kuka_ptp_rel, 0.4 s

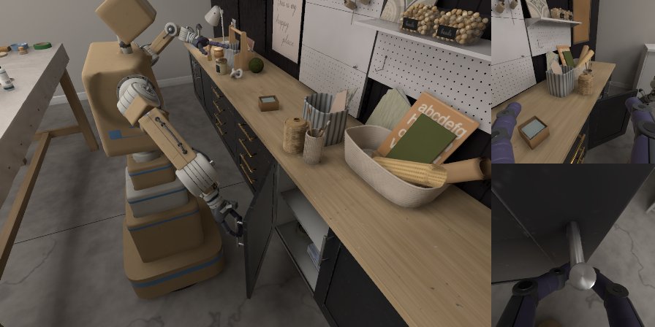R joints 49 61 -113 113 -13 -76 -114, 272 -448 570, 40 -45 -80, -75 -66 0, 0, tips 0 -6 145, 0 4 147. L joints 30 66 10 103 -64 35 157, 439 313 1045, 47 -87 -18, -88 -48 2, 126, tips 0 75 146, 0 -74 147. Torso joints 370. Camera 76 -1112 1428, 26 75 -60, 94 -35 -3

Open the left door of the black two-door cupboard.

R: PTP_REL {A1 7.40, A2 -13.17, A3 -21.61, A4 7.33, A5 2.54, A6 -11.40, A7 10.87}
R: SET_thumb({thumb_x 0.0, thumb_y -18.1, thumb_z 9.0})
R: SET_index({index_x 0.0, index_y 24.3, index_z 15.5})
